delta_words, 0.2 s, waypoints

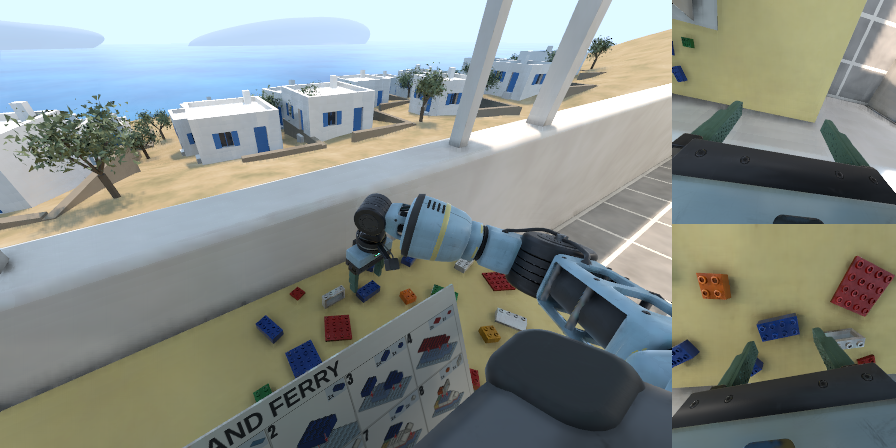R 80 514 445, -1 100 0, -78 0 -63, 77. L -489 176 14, -1 100 1, -86 0 -51, 110. Base. Head -31 37. Camera 575, 0 60 80, 100 0 0

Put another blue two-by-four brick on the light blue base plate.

R right 4 down 6 away 1 tipaway 0 L right 0 B500500500
